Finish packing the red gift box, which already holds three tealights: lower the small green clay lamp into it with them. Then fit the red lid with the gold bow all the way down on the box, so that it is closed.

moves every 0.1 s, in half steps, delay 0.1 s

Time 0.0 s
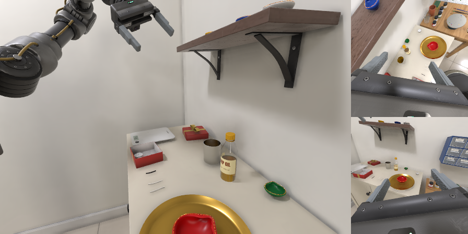C518 R446525257584507554553467422110e361553172 L488483371561573470427537442110e405447437

hold
L501502501
L507510504496496501500
L517522509487488504500
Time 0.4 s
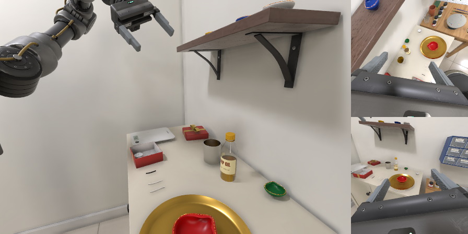C518 R446525257584507554553467422110e361553172 L488483371561573470427537442110e405447437

L530540513480480508500
L539558518474474511500e545556523
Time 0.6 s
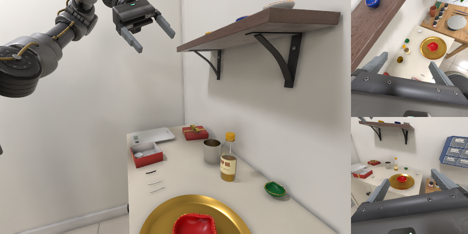C518 R446525257584507554553467422110e361554172 L490485372561573469429534439110e406449438

L545576515470468512500e558576528
L549594508464462515500e569590525
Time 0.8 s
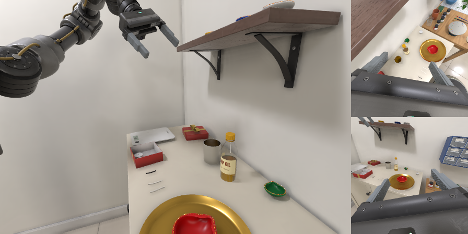C518 R446525257584507554553467422110e361553172 L494490374561572468433526430110e411454441

L551610498464460518500e576596518
L550622485464460521500e583604508
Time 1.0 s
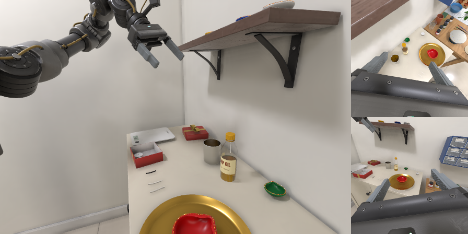C518 R446525257584507554553467422110e361553172 L499500375562571467442513420110e417464444

L543630469466460522500e589612497
L535630452467462524500e589612486
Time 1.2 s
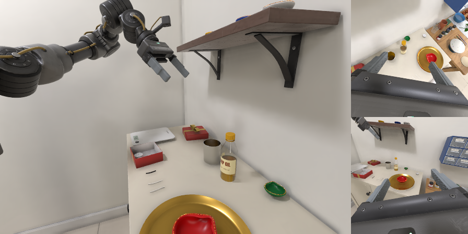C518 R446525257584507554553467422110e361553172 L504512374561572466453498412110e426474445

L525626440471464522500e590606472
L517616431476468518500e585600462
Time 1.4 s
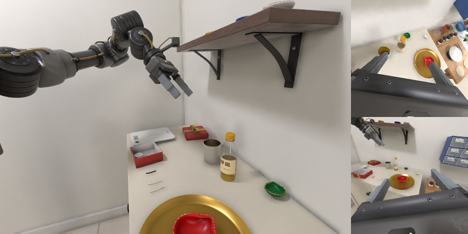C518 R446525257584507554553467422110e361553172 L508525369560573466467484407110e435485443

Re500500500 L508606425480474517500e578594454
L501588424483480514500e570582449
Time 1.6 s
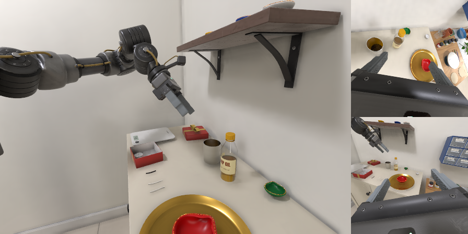C518 R446525257584507554553467422110e361553172 L510537362558574466479473406110e444496440

L498568429486484511500e559564451
L494556439489488508500e544550457
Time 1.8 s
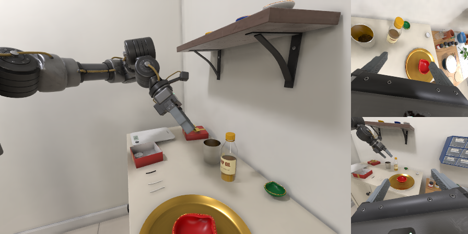C518 R446525257584507554553467422110e361553172 L510547354557574465488466407110e451504435

L494538453493490504500e534536467
L493524467494494503500
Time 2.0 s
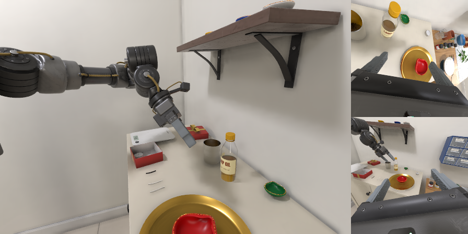C518 R447525257584507554553467422110e361553172 L510553348556575465493462408110e456510430

L496510484
hold
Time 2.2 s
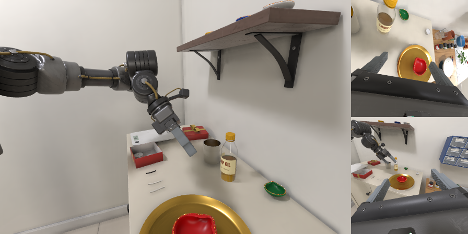C518 R446525257584507554553467422110e361553172 L509556344556575465496460409110e459512427

hold
L500500500
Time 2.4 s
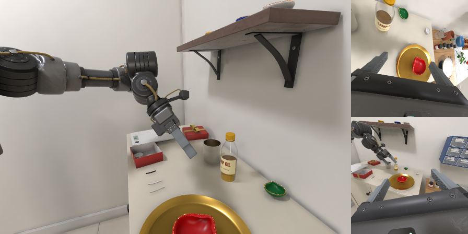C518 R446525257584507554553467422110e361554172 L509556344556575464496459409110e459513427

hold
L504502499501500501495
L516508493504496501500e522508473
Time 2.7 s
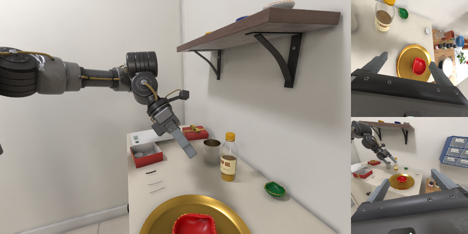C518 R446525257584507554553467422110e361554172 L509556344556575464496459409110e459513427

L534516484508490503488e543512453
L556528471514482503500e566514422
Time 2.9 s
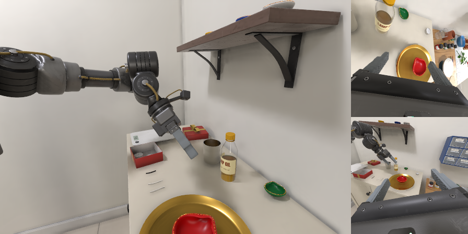C518 R446525257584507554553467422110e361554172 L510557343556575466497460408105e460514425

L574536461520478506488e581494396
L587542455524474507500e587468377
